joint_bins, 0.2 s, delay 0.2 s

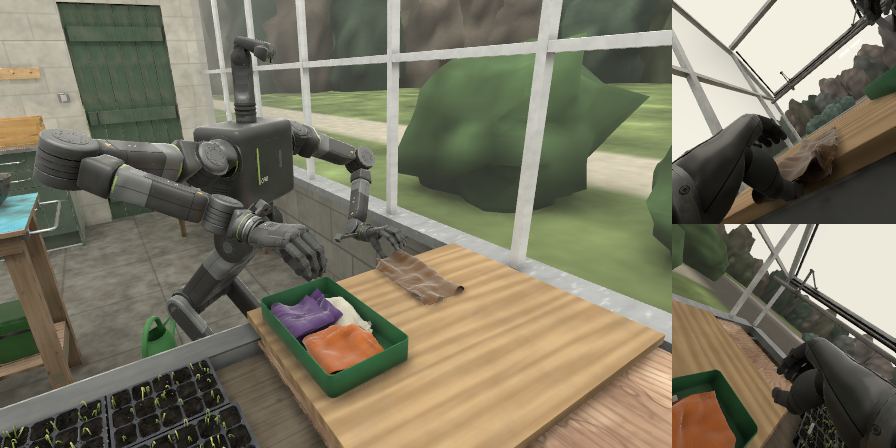R joints 34 108 -53 134 -9 -31 108, 426 -396 1011, 57 0 -82, 82 0 57, 20, tips 15 30 124, 21 64 125, 4 65 125, -12 65 122, -27 67 109. L joints 55 55 -116 106 -86 -62 143, 423 145 807, 72 -44 -53, -45 28 -85, 71, tips 15 -2 125, 21 -87 125, 4 -89 125, -12 -89 121, -27 -88 109. Torso joints 285. Base. Camera 772 -1008 1379, -40 84 -36, 91 42 -4

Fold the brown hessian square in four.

128 128 128 128 128 128 128 53 128 128 128 128 128 128 128 128 128 128 128 128 128 128 128 127 128 128 127 127 127 129 156 128 127 128 128 131 128 128 131 128 128 131 128 128 132 129 128 128 128 128
